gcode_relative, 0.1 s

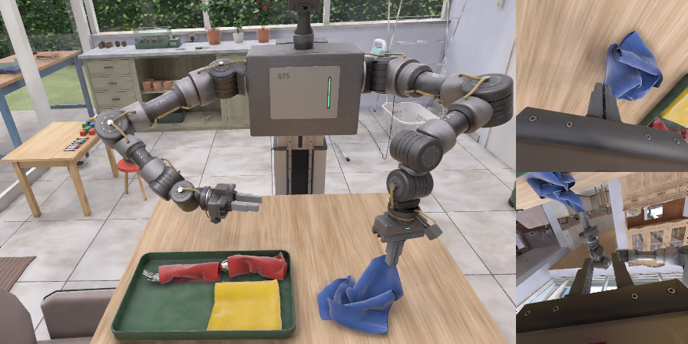R 426 -143 200, 18 98 0, -98 18 0, 31. L 566 196 128, 6 -7 -100, 31 -95 8, 2. Base. Camera 1267 -65 756, -88 -7 -48, -6 100 -4

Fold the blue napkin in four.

T2 G91 G1 X-0.9 Y-2.4 Z14.3 A-0.7 B-0.3 C-0.9 S2.9
